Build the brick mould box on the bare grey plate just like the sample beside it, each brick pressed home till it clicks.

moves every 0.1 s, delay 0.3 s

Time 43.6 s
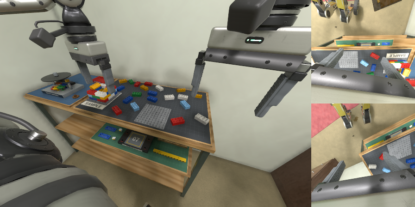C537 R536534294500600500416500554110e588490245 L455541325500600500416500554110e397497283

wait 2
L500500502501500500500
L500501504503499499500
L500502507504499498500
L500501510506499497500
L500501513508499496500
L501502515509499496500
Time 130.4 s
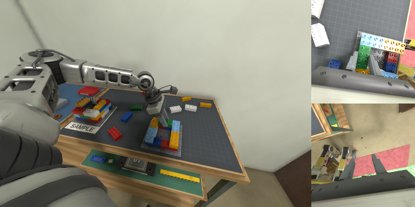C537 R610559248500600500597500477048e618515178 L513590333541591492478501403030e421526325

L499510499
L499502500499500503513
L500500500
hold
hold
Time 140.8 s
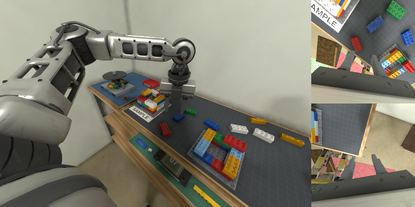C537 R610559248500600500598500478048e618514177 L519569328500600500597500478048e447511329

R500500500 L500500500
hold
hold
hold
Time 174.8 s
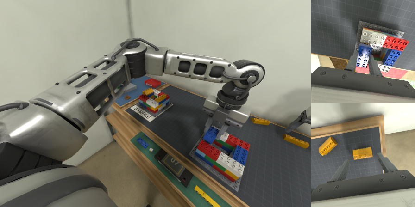C537 R646588314513598516577500436080e612522239 L551580308493599493573500431030e484520326

R501515501 L500506500507500493500
R500511500500501500500 L500508500506500494500
R500507500 L500510500
R500503500 L499515500
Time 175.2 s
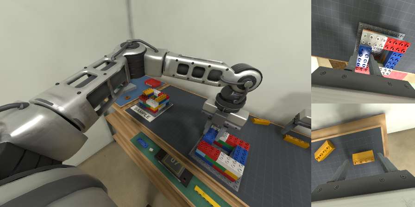C537 R646594315514598516575500434080e611526241 L551582308498600499573500432030e483520327

L498518500
R501501501 L498518500
hold
hold
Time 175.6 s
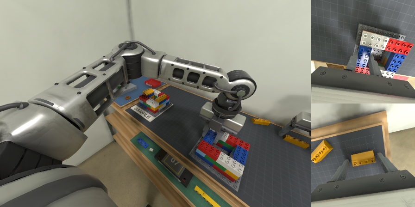C537 R646596315514598516575500434080e611527242 L551585309501600501573500431030e482521328

R500501501
L498514500
L499508500
R501500501500500500460 L500502500499500501513
R501500500500500500460 L500500500
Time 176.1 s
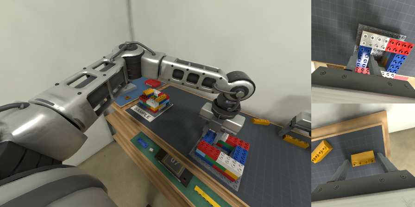C537 R646596315514598516575500434080e611527242 L551585309501600501573500431030e482521328

R500500500500500500460 L500500500500500501500
R500500500500500500490
R500500500500500500490
R500500500500500500490
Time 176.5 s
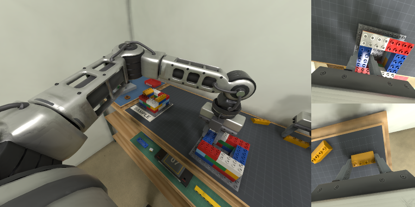C537 R646596315514598516575500434062e611527241 L551585308501600501573500431030e482521327

hold
hold
R499498500500499500500 L499498500
R493486498500496500500e503486494 L498485501
R483474495500491500500e506475485 L493473503500500500505
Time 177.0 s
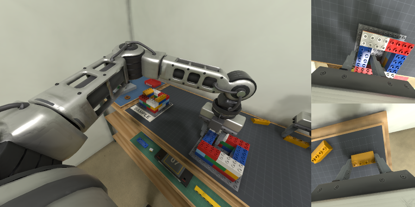C537 R646596315514598516575500434062e611527241 L551585308500600501573501431043e482521327

R466475491500481500500 L477473507
R452483487500472500500 L461481513
R444486484500468500500 L452485517
R440486483499466501500 L448487518
